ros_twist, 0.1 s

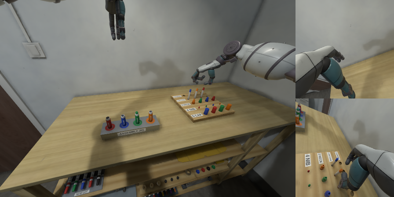R 702 -660 984, -1 1 -100, 81 58 0, 19, tips 24 31 134, 25 85 136, 9 54 93. L 819 -144 1276, 0 0 -100, -100 0 0, 119, tips 22 14 152, 30 -130 154, 6 -130 154. Base. Camera 257 -37 1261, 78 -35 -52, -41 -91 0

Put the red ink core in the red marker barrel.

right_twist: {linear: {x: 0.017, y: -0.176, z: -0.025}, angular: {x: 0.00, y: 0.00, z: 0.00}}
right_gripper: {position: 0.019}
right_thumb: {thumb_x: 0.000, thumb_y: 0.000, thumb_z: 0.000}
right_index: {index_x: 0.000, index_y: 0.000, index_z: 0.000}
right_middle: {middle_x: 0.000, middle_y: 0.000, middle_z: 0.000}
left_twist: {linear: {x: 0.000, y: 0.000, z: 0.000}, angular: {x: 0.00, y: 0.00, z: 0.00}}
left_gripper: {position: 0.119}
left_thumb: {thumb_x: 0.000, thumb_y: 0.000, thumb_z: 0.000}
left_index: {index_x: 0.000, index_y: 0.000, index_z: 0.000}
left_middle: {middle_x: 0.000, middle_y: 0.000, middle_z: 0.000}
cmd_vel: {linear: {x: 0.000, y: 0.000}, angular: {z: 0.00}}
